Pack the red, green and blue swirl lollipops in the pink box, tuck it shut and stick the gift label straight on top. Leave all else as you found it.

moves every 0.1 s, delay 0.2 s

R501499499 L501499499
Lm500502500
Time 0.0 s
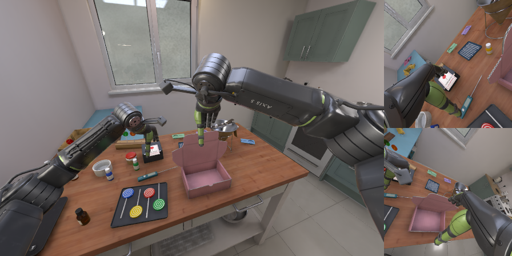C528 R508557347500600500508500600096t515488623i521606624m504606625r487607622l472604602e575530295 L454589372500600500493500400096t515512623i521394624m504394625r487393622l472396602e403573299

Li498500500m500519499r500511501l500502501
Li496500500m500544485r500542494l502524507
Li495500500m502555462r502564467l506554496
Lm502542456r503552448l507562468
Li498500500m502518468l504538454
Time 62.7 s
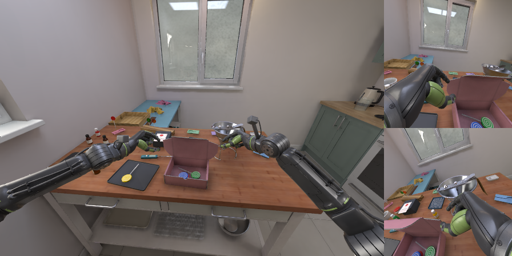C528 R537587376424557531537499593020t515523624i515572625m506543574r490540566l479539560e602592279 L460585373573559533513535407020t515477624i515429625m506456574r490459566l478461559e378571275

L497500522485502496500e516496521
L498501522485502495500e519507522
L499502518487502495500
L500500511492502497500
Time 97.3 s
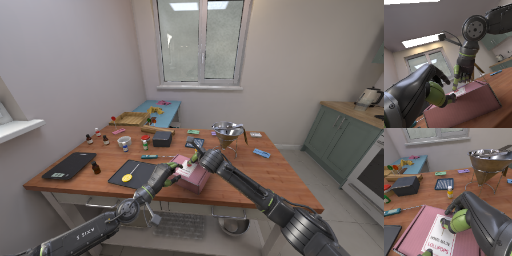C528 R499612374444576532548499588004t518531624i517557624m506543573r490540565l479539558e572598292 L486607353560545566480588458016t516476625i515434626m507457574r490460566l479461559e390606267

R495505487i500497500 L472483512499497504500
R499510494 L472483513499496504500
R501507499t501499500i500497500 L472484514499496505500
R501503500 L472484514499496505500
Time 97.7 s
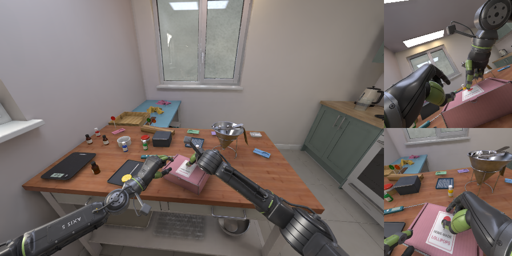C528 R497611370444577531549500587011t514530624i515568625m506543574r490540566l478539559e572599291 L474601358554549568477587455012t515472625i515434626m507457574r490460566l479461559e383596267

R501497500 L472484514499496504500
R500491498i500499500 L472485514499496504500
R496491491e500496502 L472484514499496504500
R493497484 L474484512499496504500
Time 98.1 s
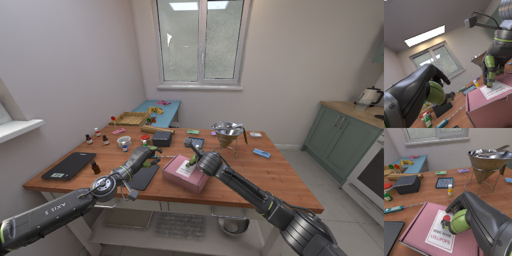C528 R497611370444577532549500587011t515529624i515565626m506543574r490540566l478539559e572599291 L461595364547554570474584453011t515472625i515434626m507457574r490460566l479461559e378586267

R496506488 L485490506
R499511495 L496496501500499501500
R501507500
R501504499
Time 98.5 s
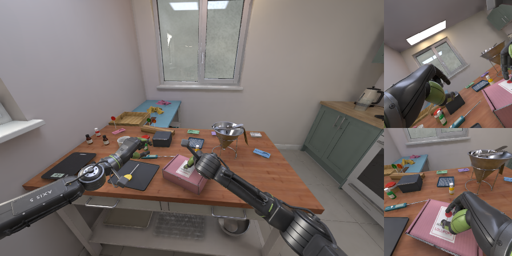C528 R495610366444577531549500587010t515529624i515565626m506543574r490540566l478539559e572600290 L450590370540557572473582450011t515472625i515434626m507457574r490460566l479461559e375579266

Ri499502500
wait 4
Ri498502501
Rt499499501 L502499499
hold
hold
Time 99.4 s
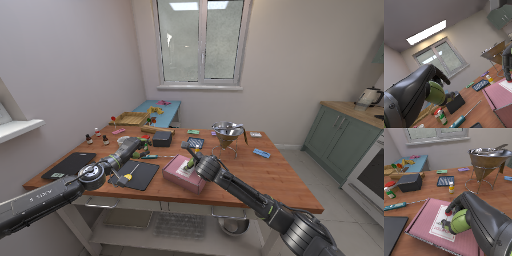C528 R495612366444576532549499587010t515529624i516564625m506543574r490540566l478539559e572601290 L450590370540557572473582450011t515472625i515434626m507457574r490460566l479461559e375578266

Ri498503501
Rt500500499i499503500
R501503499t500496499i498508500 Lt500506500i500495500
R501499499t500484499i498522499 Lt500518500i500483500
R502492499t500481500i499529499 Lt500518500i500482500
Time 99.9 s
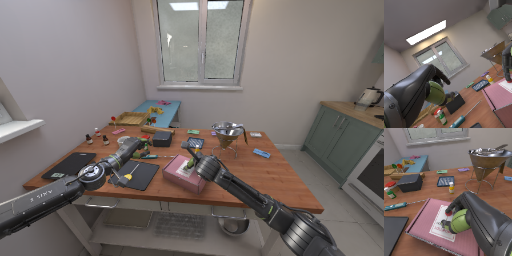C528 R495612366444576532549499587010t515529624i515564625m506543574r490540566l478539559e572601290 L450590370540557572473582450011t515472625i515434626m507457574r490460566l479461559e375579267

R504481498i499527498
R508473494i501507499 L501498499
R516472488i501495501e515489502
R525475482i501491501
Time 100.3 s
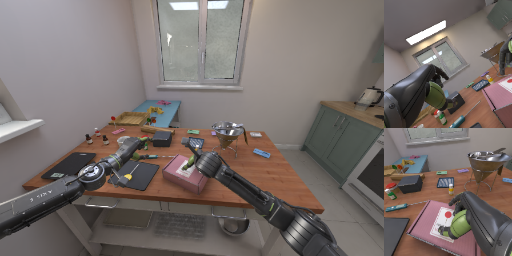C528 R496606365444577531549500587043t515511624i514593624m506543574r490540566l478539559e572599291 L450590370540557572473582450038t515490625i515416626m507456574r490460566l479461559e375578266

R530476479i501494501
R530478478
R529478479
R529478479 L501499499
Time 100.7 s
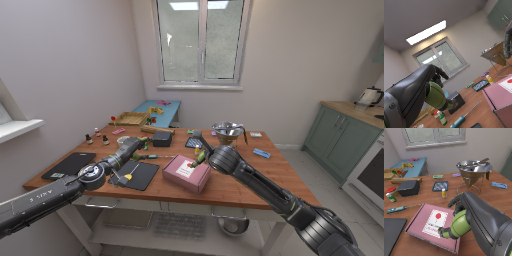C528 R506596358444577532549500587040t515509624i515585625m506543574r490540566l478539559e580596290 L450590370540557572473582450039t515491625i515416626m507456574r490460566l479461559e375578266

R528479480e524490492
R525481482e522490493
R517487488
R508493494
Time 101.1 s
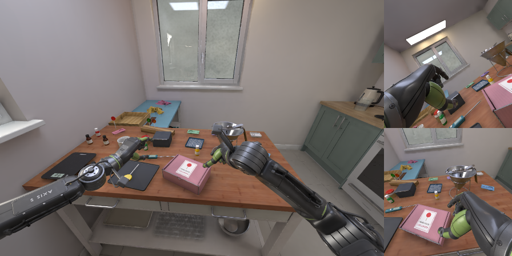C528 R519587349444577532549500587040t515509624i515584625m506543574r490540566l478539559e591593286 L450590370540557572473582450039t515491625i515416626m507456574r490460566l479461559e375579266

R503497497
hold
hold
hold
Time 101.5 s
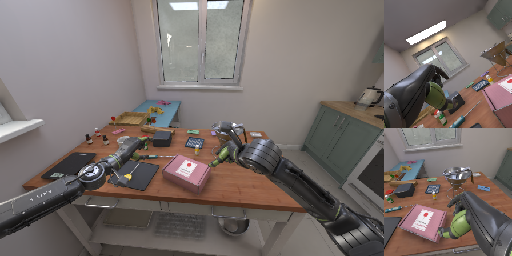C528 R522584346444577531549500587040t515509624i515584625m506543574r490540566l478539559e595591285 L450590370540557572473582450039t515491625i515416626m507456574r490460566l479461559e375578266

hold
hold
hold
hold
